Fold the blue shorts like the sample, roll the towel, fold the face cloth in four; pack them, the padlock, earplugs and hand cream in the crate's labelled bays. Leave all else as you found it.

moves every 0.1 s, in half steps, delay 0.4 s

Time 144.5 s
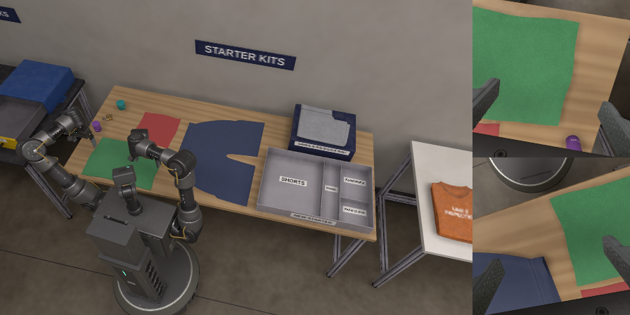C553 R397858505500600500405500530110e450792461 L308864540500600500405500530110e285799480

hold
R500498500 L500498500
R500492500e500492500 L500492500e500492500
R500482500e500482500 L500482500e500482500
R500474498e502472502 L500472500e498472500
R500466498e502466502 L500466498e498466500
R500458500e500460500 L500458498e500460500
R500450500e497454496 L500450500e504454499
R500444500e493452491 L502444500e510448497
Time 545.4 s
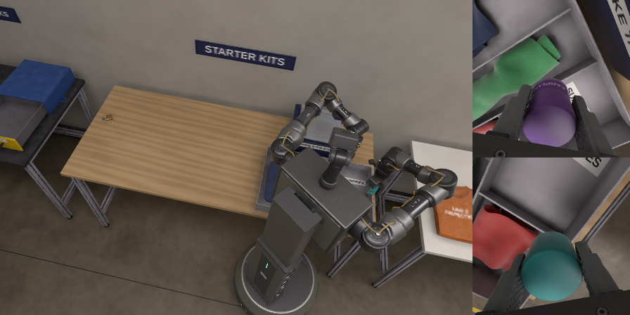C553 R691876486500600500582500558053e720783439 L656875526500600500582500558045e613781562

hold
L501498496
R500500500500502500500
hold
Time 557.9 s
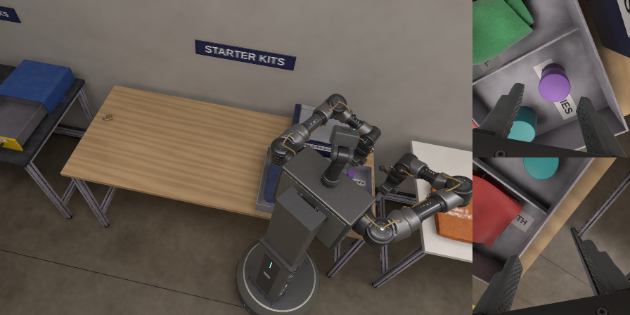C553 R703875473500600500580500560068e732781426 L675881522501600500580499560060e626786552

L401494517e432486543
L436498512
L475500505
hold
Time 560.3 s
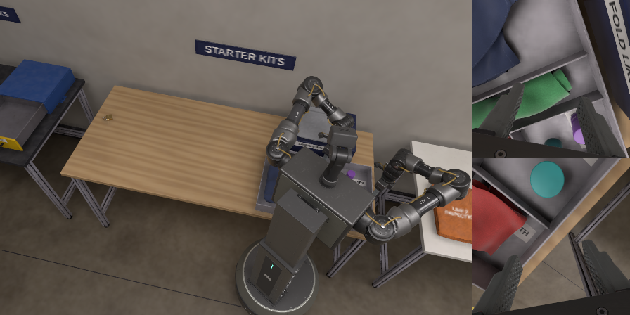C553 R698875480500600500575500566068e731781436 L638872530500600500575500566060e595777564

B490499581
B490499582
R500500500 L498498498 B490499585
R500500500 B490499587
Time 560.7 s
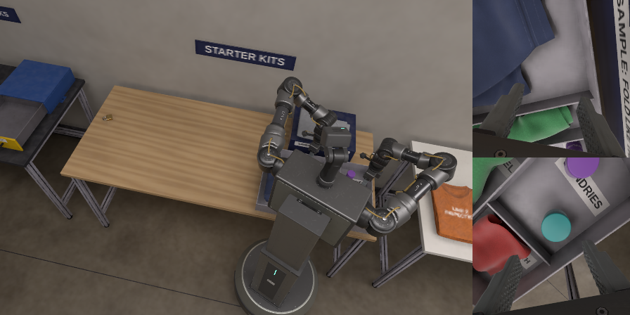C553 R685875496500600500562500578068e725781458 L617873535500600500562500578060e569777561

B490499587
B490499585
B490499582
B491499578
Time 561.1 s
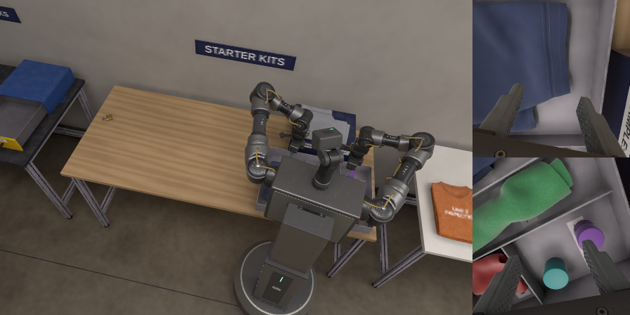C553 R659875515500600500540500592068e706781493 L584872534500600500539500592060e526777545

B492499573
L502500500 B492499567
B493499559
R502500498 L502500500 B494500552
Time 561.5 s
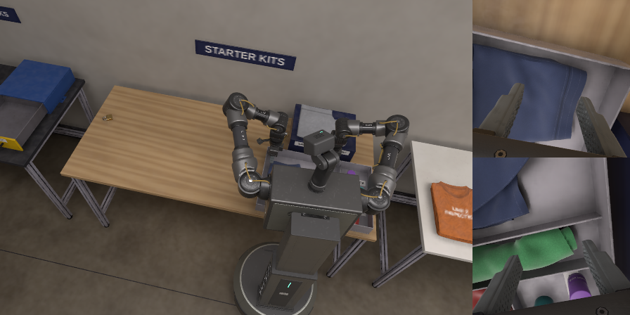C553 R633875526500600500516500599068e684781515 L555872526500600500516500599060e497777523

B495500544
B496500535
B497500525
R502500500 L504500501 B498500515
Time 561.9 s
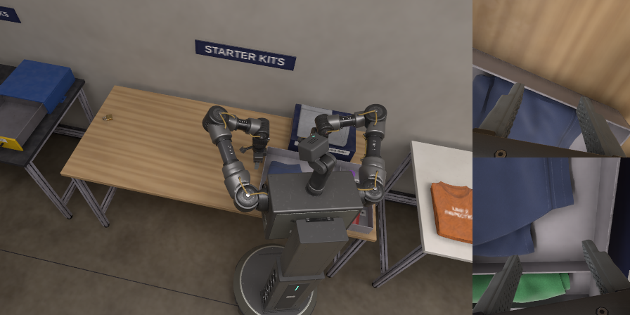C553 R614875530500600500500500600068e669781525 L537872517500600500499500600060e483777508

R504500501 B499500507
B500500507
B501500513
B502500523
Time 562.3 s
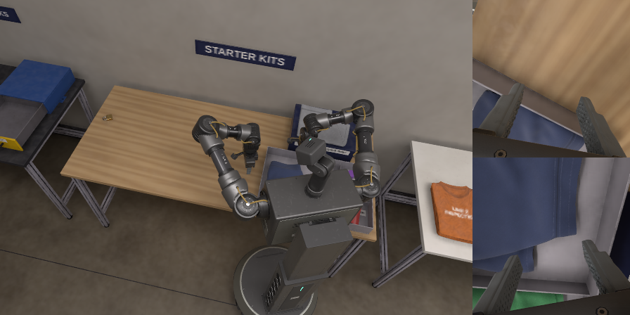C553 R601875530500600500489500599068e657781532 L526872510500600500489500599060e474777495

B502500532
R494500499 B502500541
L496500499 B502500549
B502500556
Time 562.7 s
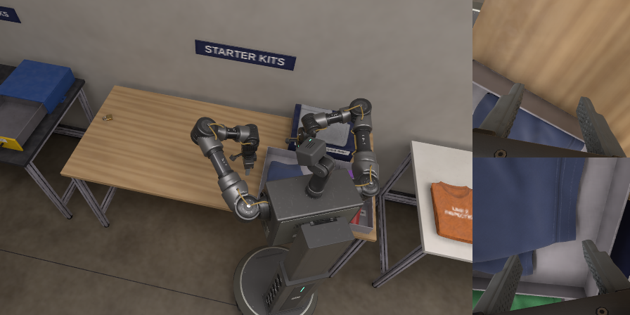C553 R599875531500600500487500599068e654781533 L525872508500600500486500599060e472777492

B502500563
B503500570
L498500498 B504500575
B504500578
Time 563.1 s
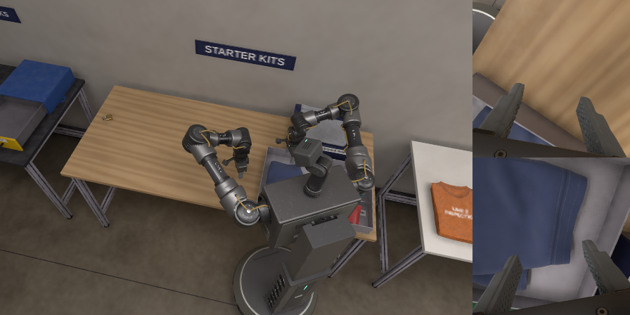C553 R582875532500600500474500597068e634781543 L511872500500600500473500596060e460777475

R498500500 B504500582
B504500585
R500498498 B504500587
B503500588
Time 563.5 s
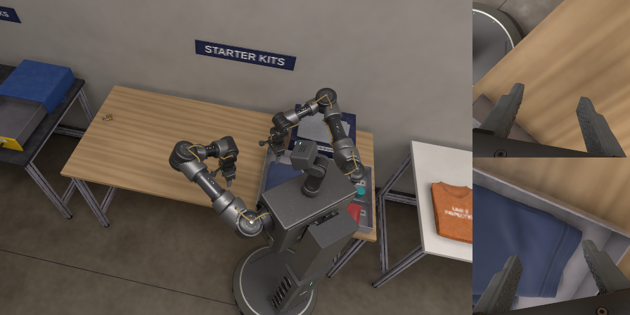C553 R557875530500600500455500589068e604781552 L494873485500600500454500589060e449777448

B504500588
B504500586
B504500583
B503500580
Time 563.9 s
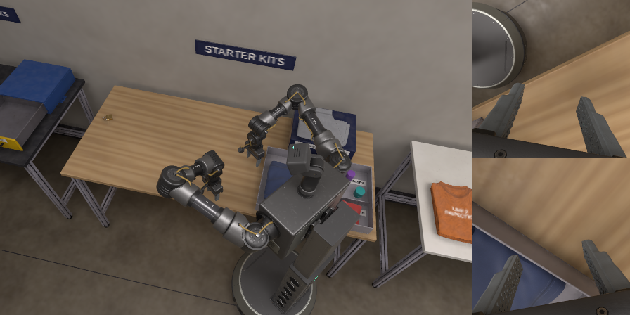C553 R528875521500600500435500576068e568781554 L478873462500600500434500576060e443777415

B503500576
B503500572
B504500566
B503500559
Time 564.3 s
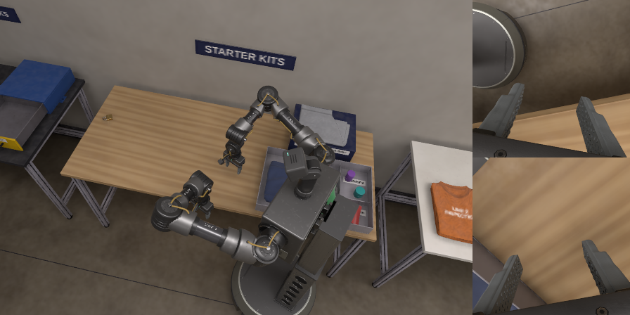C553 R502875506500600500418500558068e535781547 L468873436500600500418500557060e445777383

B503500552
R502500502 B502500543
L502498502 B502500535
B501500526
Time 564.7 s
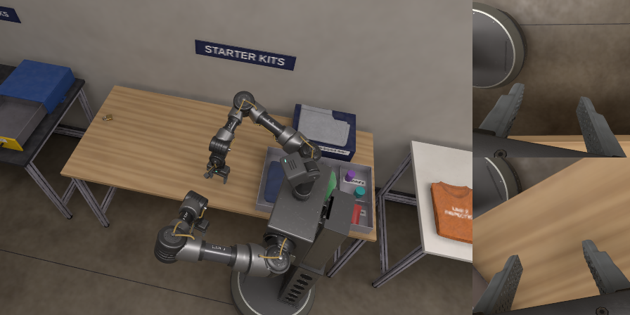C553 R487875490500600500410500543068e514781539 L465873416500600500409500542060e450777363

R502500502 B501500518
L501500504
R502500502 B503500502
B508500499
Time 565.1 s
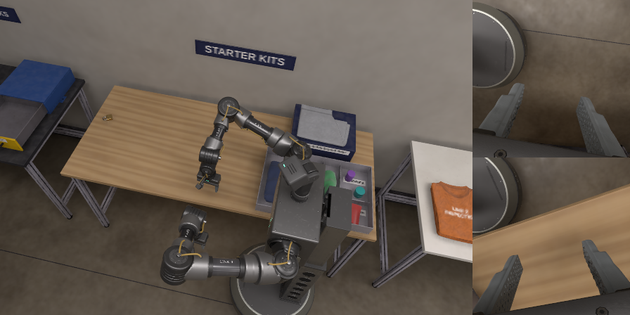C553 R477875478500600500405500530068e498781529 L465873401500600500405500530060e457777347

B515500500
B522500500
L494502499 B529500501
B536500502
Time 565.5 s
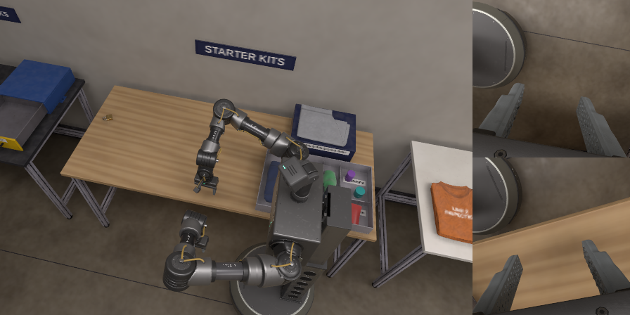C553 R474875475500600500404500527068e493781527 L465872398500600500404500527060e458777344

B543500502
B548500501
B554500501
B559500501
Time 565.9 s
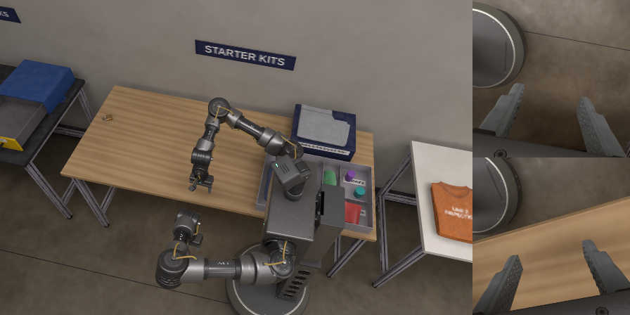C553 R465875477500600500404500527068e482781529 L455872400500600500404500527060e447777346

B563500501
B567500501
B570500501
B573500500
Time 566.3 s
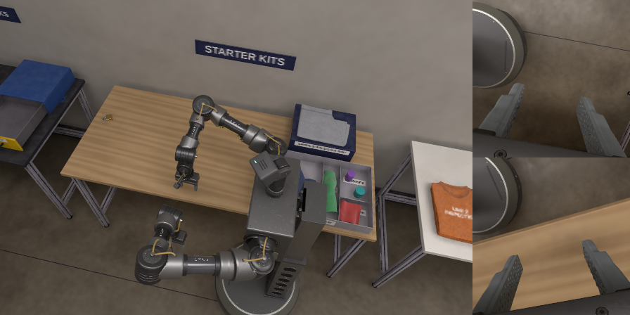C553 R448875480500600500404500527068e467781532 L438872403500600500404500527060e432777349

B575500500
B577500501
B577500501
B576500501
